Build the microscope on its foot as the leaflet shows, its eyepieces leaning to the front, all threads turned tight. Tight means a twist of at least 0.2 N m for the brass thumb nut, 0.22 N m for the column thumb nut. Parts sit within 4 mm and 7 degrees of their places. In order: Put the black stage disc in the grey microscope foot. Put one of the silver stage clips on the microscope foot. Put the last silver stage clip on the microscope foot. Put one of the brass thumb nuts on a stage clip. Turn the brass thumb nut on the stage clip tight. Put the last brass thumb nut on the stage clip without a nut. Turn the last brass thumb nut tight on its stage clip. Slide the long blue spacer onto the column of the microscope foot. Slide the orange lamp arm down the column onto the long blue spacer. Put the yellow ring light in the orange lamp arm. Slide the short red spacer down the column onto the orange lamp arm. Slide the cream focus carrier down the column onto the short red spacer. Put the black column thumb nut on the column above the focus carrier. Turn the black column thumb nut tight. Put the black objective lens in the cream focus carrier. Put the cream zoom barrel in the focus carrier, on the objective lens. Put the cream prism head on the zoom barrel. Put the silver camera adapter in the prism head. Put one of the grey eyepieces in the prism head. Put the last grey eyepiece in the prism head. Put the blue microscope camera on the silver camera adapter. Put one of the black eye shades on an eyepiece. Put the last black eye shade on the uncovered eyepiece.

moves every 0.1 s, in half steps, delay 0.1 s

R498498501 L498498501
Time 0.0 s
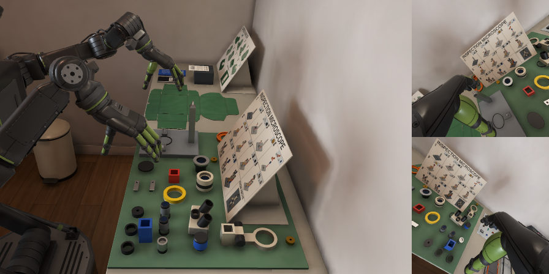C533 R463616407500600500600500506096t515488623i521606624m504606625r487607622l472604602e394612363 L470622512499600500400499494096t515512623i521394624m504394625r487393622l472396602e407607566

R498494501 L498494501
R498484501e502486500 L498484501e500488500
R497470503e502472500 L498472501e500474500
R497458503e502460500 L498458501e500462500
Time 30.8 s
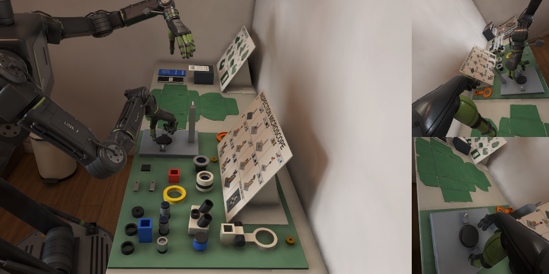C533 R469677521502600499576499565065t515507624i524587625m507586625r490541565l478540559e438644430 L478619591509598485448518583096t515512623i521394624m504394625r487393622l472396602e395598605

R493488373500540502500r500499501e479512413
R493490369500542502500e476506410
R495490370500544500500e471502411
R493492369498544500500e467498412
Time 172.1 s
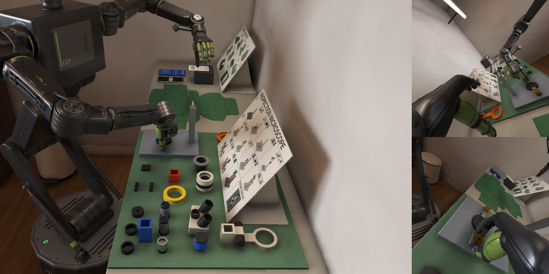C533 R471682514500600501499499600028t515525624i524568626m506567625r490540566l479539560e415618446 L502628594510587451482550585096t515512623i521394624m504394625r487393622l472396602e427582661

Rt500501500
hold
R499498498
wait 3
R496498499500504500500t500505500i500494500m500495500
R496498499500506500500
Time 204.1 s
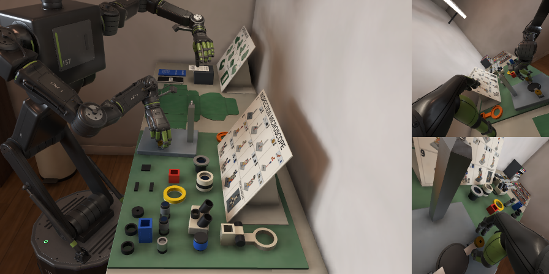C533 R469682518501600501550500414037t514519624i524569625m506573625r490540562l478540556e417636474 L502628594510587451482550585096t515512623i521394624m504394625r487393622l472396602e427582661

R493496504r500500504l500500502
Rt500503500
Rr500500502
Rt500501500l500500502
hold
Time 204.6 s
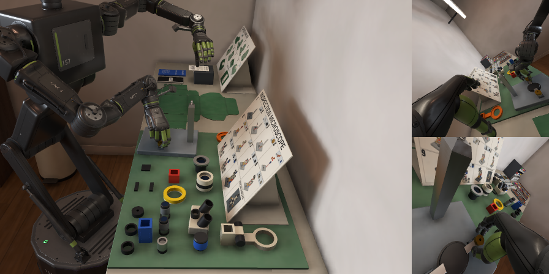C533 R469682519501600501550500414031t515524624i524569625m506570625r490541566l478539559e416636474 L502628594510587451482550585096t515512623i521394624m504394625r487393622l472396602e427582661

hold
Rl501499501
hold
R497500497500476500500
R495500497500440500500
R495500495499418498500e496474421
R497500495500412498500
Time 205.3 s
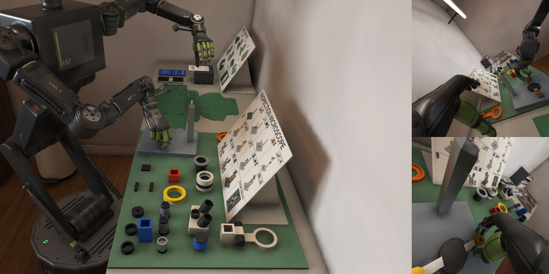C533 R468682519501600500578499437031t515524624i524569625m506570625r490540566l479539560e415633464 L502628594510587451482550585096t515512623i521394624m504394625r487393622l472396602e427582661

R499498498500410500500
R498498500500410500500e489456425
R498498500500434500500
R499496498502470500500
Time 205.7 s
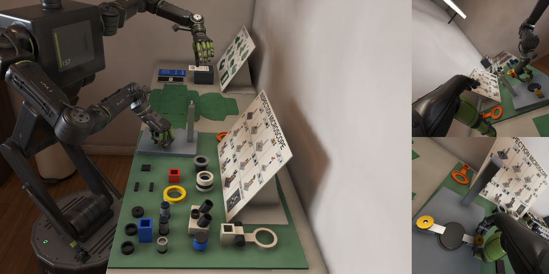C533 R468682518501600500600499493031t515524624i524569625m506570625r490540566l479539560e413625449 L502628594510587451482550585096t515512623i521394624m504394625r487393622l472396602e427582661

R498498500
hold
hold
hold
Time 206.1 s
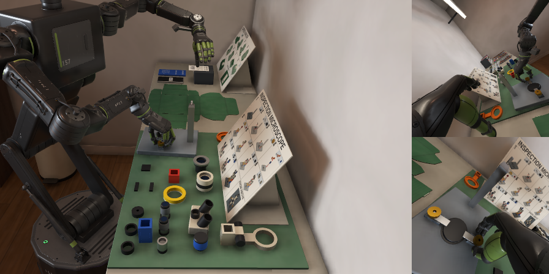C533 R468682518501600500600499496031t515524624i524569625m506570625r490540566l479539560e413625448 L502628594510587451482550585096t515512623i521394624m504394625r487393622l472396602e427582661

R496498499500502500500t500505500i500495500m500495500
R494498499500506500500
Ri500495500m500495500
R498496500499504498500t500501500i500495500m500495500
R498496500499510498500t500499500i500495500m500495500
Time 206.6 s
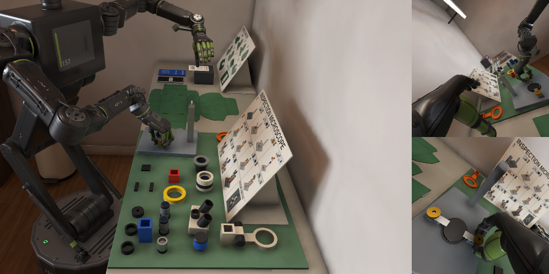C533 R468682518501600500600499493022t515527625i524564625m506564625r490540566l479539560e413626449 L502628594510587451482550585096t515512623i521394624m504394625r487393622l472396602e427582661

R498498500500520500500i500495500m500495500
R498498500500526500500t501507499i499497499m500497499
R496498501500526500500t502519495i498492497m499492496r500500498l500501498
R496498501500526500500t503530489i497487495m499487493r500500497l501500497
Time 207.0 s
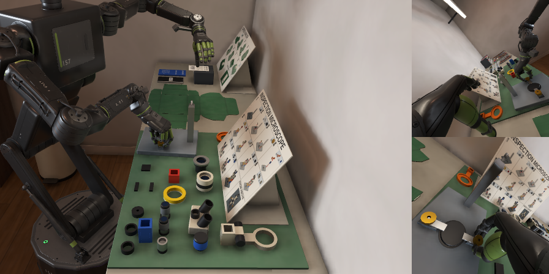C533 R468682518501600500597499476018t515529624i524561625m506563626r490540565l479539559e413628453 L502628594510587451482550585096t515512623i521394624m504394625r487393622l472396602e427582661

R496498499500526500500m499485492e509508525
R497498497500526500500t504527489i498486494m499484492r500500497l501500497
R497498497500526500500t505528488i498486494m499482491r500500497
R497498497500528500500l500500497
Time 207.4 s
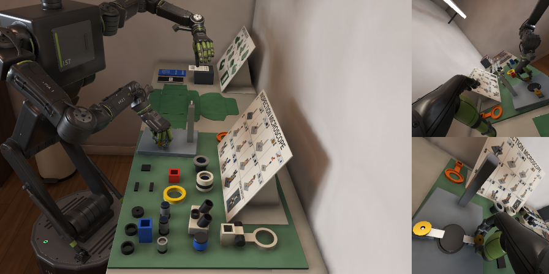C533 R468682519501600500592499460016t512531624i524559625m506564625r491540562l480539556e414631458 L502628594510587451482550585096t515512623i521394624m504394625r487393622l472396602e427582661

R497498497500526500500t507528488r500500497l500500498
R495496497500520500500
R495496497500514500500t509528488r499501497l500501498
R495498497498510500500
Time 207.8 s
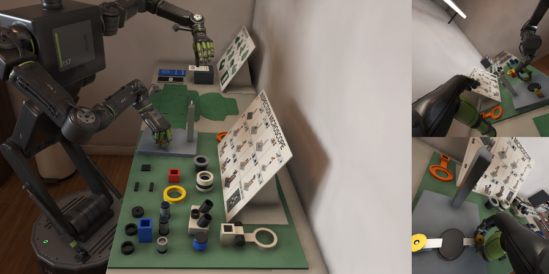C533 R468682519501600500584499446015t510531623i524559624m506564626r491540559l479539554e415633461 L502628594510587451482550585096t515512623i521394624m504394625r487393622l472396602e427582661

R497496497498510500500t510528489m499481491
R497496497500510502500t511528489r500501499l500501499
R497496497500510500500
R497496497500516500500
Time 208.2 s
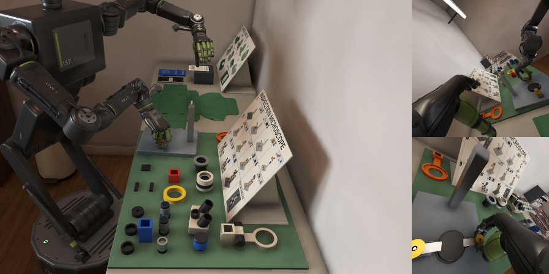C533 R468682519501600500581499441015t511532623i524559624m506564625r490541557l479541552e415634463 L502628594510587451482550585096t515512623i521394624m504394625r487393622l472396602e427582661

R497496497500522500500t512528489r500501499l500501499e505502522
R497496497500520500500
R495498497500514500500
R495498497500512500500
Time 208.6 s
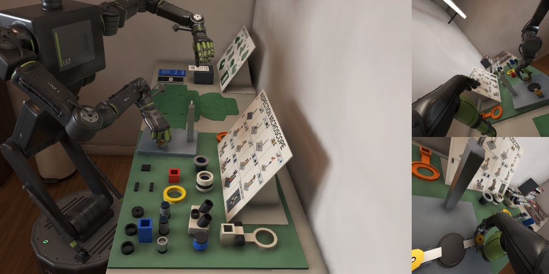C533 R468682519501600500573499431015t510532623i525559624m506564625r490542556l478542551e415634467 L502628594510587451482550585096t515512623i521394624m504394625r487393622l472396602e427582661

R495496497500512500500t514528489m499480491r500501499
R495496497500510502500
R497498497500510502500
R495498497500510500500
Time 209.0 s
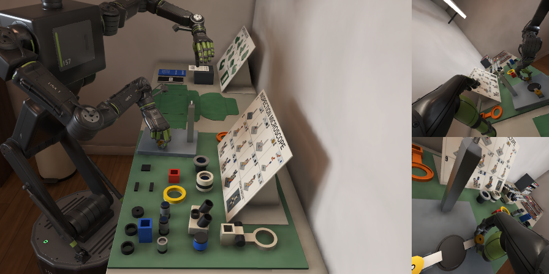C533 R468682519501600500568499427015t511532623i525559624m507564626r490543556l478542551e416635469 L502628594510587451482550585096t515512623i521394624m504394625r487393622l472396602e427582661

R495498497500510500500t515528488i496487495m498480490
R495498497500510500500
R495498497500512500500
R495498497500512500500
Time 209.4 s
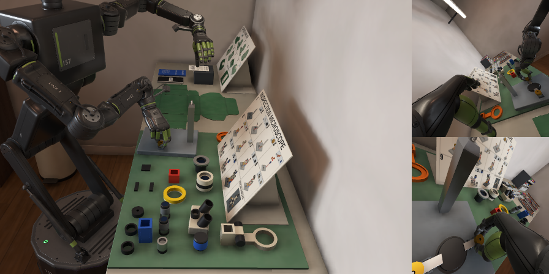C533 R468682519501600500563499423015t511532623i525559625m507564626r490543555l478542551e416636470 L502628594510587451482550585096t515512623i521394624m504394625r487393622l472396602e427582661

R495498497500510502500t515528488
R495498497500510502500
R496498499500500500500t516529488i496486494
hold
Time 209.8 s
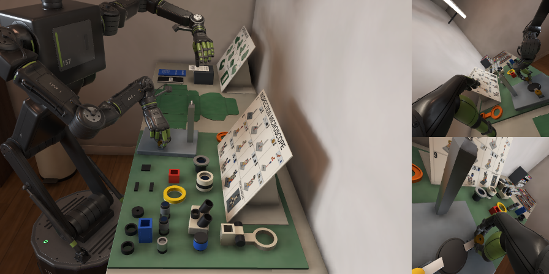C533 R468682519501600500560499420015t512532623i524559625m507565626r490543555l478542551e416636471 L502628594510587451482550585096t515512623i521394624m504394625r487393622l472396602e427582661

hold
hold
hold
R496498499500500500500t492517492i498487496m499482493
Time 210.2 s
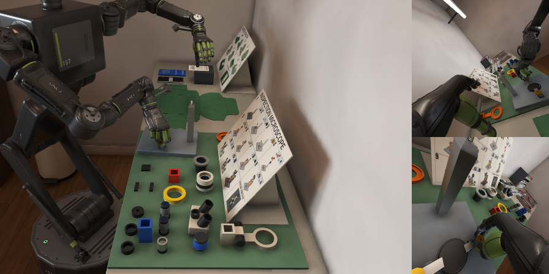C533 R469683518502600500560499420000t529549618i523556624m506562625r490543555l478542551e416636471 L502628594510587451482550585096t515512623i521394624m504394625r487393622l472396602e427582661

R493496503t490510496
Ri499487495
Rt491511495i498486494m500485493
Rt491512494i498485494m500484493
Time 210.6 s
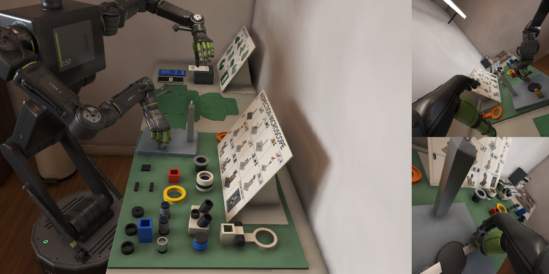C533 R470682518502600499560498420000t528551618i523556624m506558625r490543555l478542551e416636471 L502628594510587451482550585096t515512623i521394624m504394625r487393622l472396602e427582661

Rt493512494
Rt492504498i499491496m498489494r500499502l500499501
Rt489488504i499504500m499501498r500499503l501498505
Rt488474505i500513501m500510499r500499506
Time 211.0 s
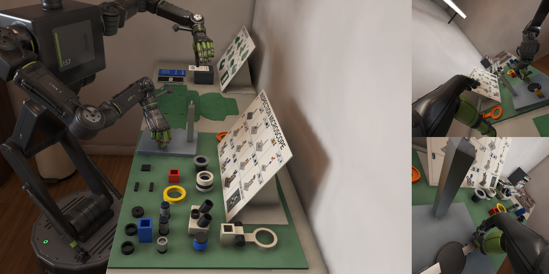C533 R470682517502600499560498420000t529550618i524556625m507558625r490542556l478541551e416636471 L502628594510587451482550585096t515512623i521394624m504394625r487393622l472396602e427582661

Rt489470506i501514501m500512500r500499505l501498507
Rt487466507i500510501m499511501
Rt485466507m499505501r500500502
Rt490485501m499501500r500500502
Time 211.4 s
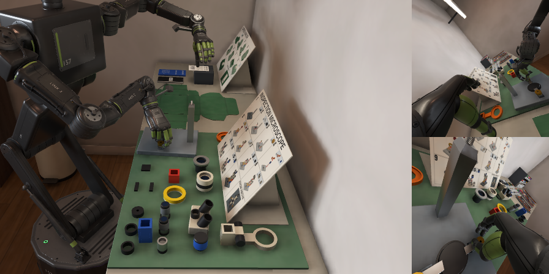C533 R469682519502600500560499420037t516519624i523570626m506571625r490541562l479539559e416636472 L501628595510587451482550585096t515512623i521394624m504394625r487393622l472396602e427582661

R499498498500496500500t498502500m500499500
R495498495500470502500t502508500r499500502
R489498493501440502500t503509500i501499499m500499500
R489498495501424502500e491474424
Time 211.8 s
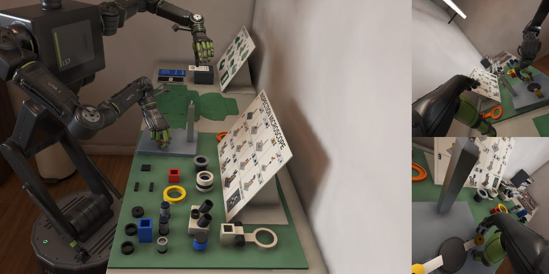C533 R468682518501600499571499430035t513520624i523570626m506570625r490541564l479539559e414635465 L502628594510587451482550585096t515512623i521394624m504394625r487393622l472396602e427582661

R493498496500422500500r500499501e492464426
R496498499500422500500e491462432
R498498500502424500500
R498498500502450500500r500500501
